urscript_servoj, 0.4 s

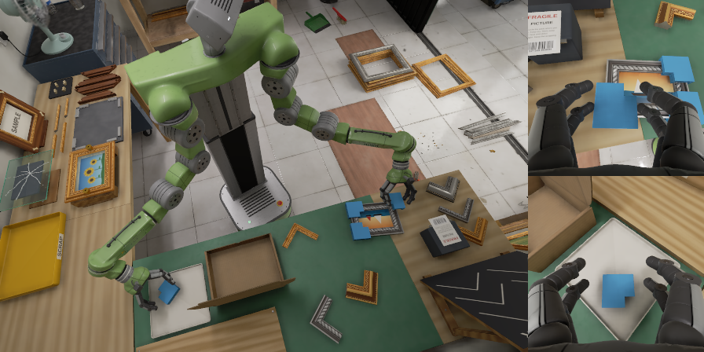R joints 66 9 59 32 85 -123 47, 431 -581 106, 59 30 -75, 45 -89 -1, 85, tips 18 -51 146, 18 51 147, -18 51 147, -18 -51 147. L joints 38 11 50 38 68 -98 56, 629 425 91, 59 -32 -74, -45 -89 2, 66, tips 18 41 146, 18 -40 147, -18 -41 146, -18 41 146. Torso joints 741. Base. Camera 716 -197 1162, -42 17 -89, 52 85 -8
servoj([1.1602, 0.1507, 1.0258, 0.5612, 1.4909, -2.1555, 0.8283]) # right
rq_move(82) # right
set_thumb([0.018, -0.051, 0.146]) # right
set_index([0.018, 0.051, 0.147]) # right
set_middle([-0.018, 0.051, 0.147]) # right
set_ring([-0.018, -0.051, 0.147]) # right
servoj([0.6590, 0.1951, 0.8787, 0.6613, 1.1942, -1.7097, 0.9776]) # left
rq_move(122) # left
set_thumb([0.018, 0.041, 0.146]) # left
set_index([0.018, -0.040, 0.147]) # left
set_middle([-0.018, -0.041, 0.146]) # left
set_ring([-0.018, 0.041, 0.146]) # left
set_torso([0.741])
set_base([0.000, 0.000, 0.0000])

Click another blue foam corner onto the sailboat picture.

servoj([1.1653, 0.1678, 1.0095, 0.5583, 1.4731, -2.1408, 0.8168]) # right
set_middle([-0.018, 0.052, 0.147]) # right
servoj([0.6569, 0.1941, 0.8784, 0.6623, 1.1903, -1.7077, 0.9775]) # left
set_thumb([0.018, 0.042, 0.147]) # left
set_index([0.018, -0.041, 0.147]) # left
set_middle([-0.018, -0.039, 0.146]) # left
set_ring([-0.018, 0.039, 0.146]) # left
set_base([0.000, 0.000, -0.0001])
